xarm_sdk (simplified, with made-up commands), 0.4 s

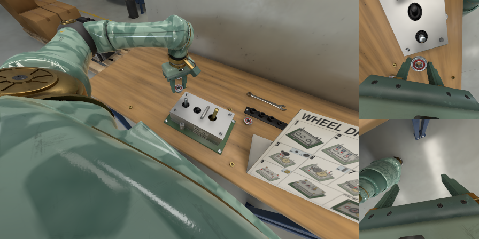R 120 -526 129, 0 -1 -100, 1 -100 1, 110. L 397 294 153, 1 0 -100, -93 37 -1, 41. Base. Head 40 60. Camera 106 43 539, 38 32 -87, 64 -77 0
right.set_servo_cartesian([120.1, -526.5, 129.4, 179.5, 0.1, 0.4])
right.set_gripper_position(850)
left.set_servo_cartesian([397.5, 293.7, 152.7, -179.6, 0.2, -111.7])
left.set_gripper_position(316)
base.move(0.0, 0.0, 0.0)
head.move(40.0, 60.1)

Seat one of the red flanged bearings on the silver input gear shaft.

right.set_servo_cartesian([120.2, -526.6, 129.4, 179.6, 0.1, 0.4])
left.set_servo_cartesian([383.8, 237.1, 169.5, -179.9, -0.1, -111.7])
left.set_gripper_position(239)
base.move(-0.1, -0.1, 0.0)
